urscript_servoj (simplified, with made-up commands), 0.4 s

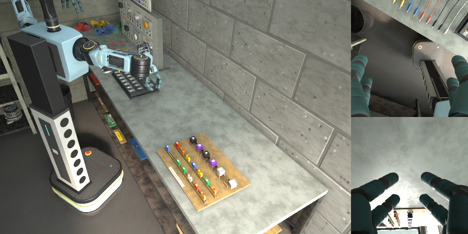R joints 106 90 -119 129 71 -104 68, 308 -427 959, -18 -40 -90, 89 -46 3, 30, tips 18 -22 131, 19 24 131, -19 23 131, -19 -23 131. L joints 153 53 -121 98 -52 107 -49, 401 270 1262, 0 0 -100, 0 -100 0, 112, tips 19 66 131, 19 -66 131, -19 -66 131, -19 66 131. Torso joints 731. Base. Camera -778 -1250 1828, 66 41 -63, 53 -85 1
right: servoj([1.8489, 1.5653, -2.0694, 2.2526, 1.2362, -1.8072, 1.1791])
right: rq_move(187)
right: set_thumb([0.018, -0.022, 0.131])
right: set_index([0.019, 0.024, 0.131])
right: set_middle([-0.019, 0.023, 0.131])
right: set_ring([-0.019, -0.023, 0.131])
left: servoj([2.6698, 0.9197, -2.1188, 1.7086, -0.9110, 1.8654, -0.8624])
left: rq_move(0)
left: set_thumb([0.019, 0.066, 0.131])
left: set_index([0.019, -0.066, 0.131])
left: set_middle([-0.019, -0.066, 0.131])
left: set_ring([-0.019, 0.066, 0.131])
set_torso([0.731])
set_base([0.000, 0.000, 0.0000])

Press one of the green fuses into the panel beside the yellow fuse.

right: servoj([1.7876, 1.9762, -1.9621, 2.2246, 1.0362, -1.7817, 0.7471])
right: set_ring([-0.019, -0.022, 0.131])
left: servoj([2.6689, 0.9182, -2.1191, 1.7078, -0.9124, 1.8646, -0.8630])
set_base([0.000, 0.000, -0.0002])
